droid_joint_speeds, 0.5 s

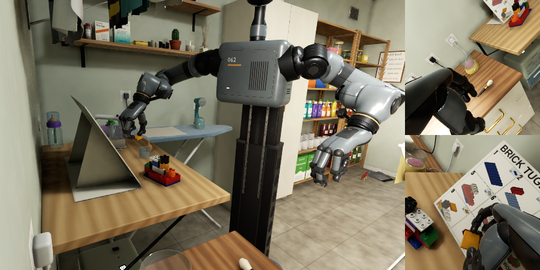R joints -19 74 -8 141 36 -61 51, 431 -295 124, -6 2 -100, 100 3 -6, 14, tips 16 25 108, 26 66 109, 6 45 64, -14 43 56. L joints -39 58 21 140 71 -59 -15, 372 346 122, 0 0 -100, -82 57 0, 41, tips 17 -18 123, 26 -76 124, 6 -75 124, -13 -40 67. Torso joints 781. Base. Camera 1014 370 347, -82 -52 -23, -54 84 5

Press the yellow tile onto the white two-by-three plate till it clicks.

[0.71, -0.71, -1.17, -0.12, -1.11, -0.90, 0.86, 1.00, 0.000, 0.000, 0.000, 0.000, 0.000, 0.000, 0.000, 0.000, 0.000, 0.000, 0.000, 0.000, 0.00, 0.00, -0.01, 0.00, -0.01, 0.00, 0.01, 0.57, 0.000, 0.000, 0.000, 0.000, 0.000, 0.000, 0.000, 0.000, 0.000, 0.000, 0.000, 0.000, 0.002, 0.000, 0.000, 0.000]
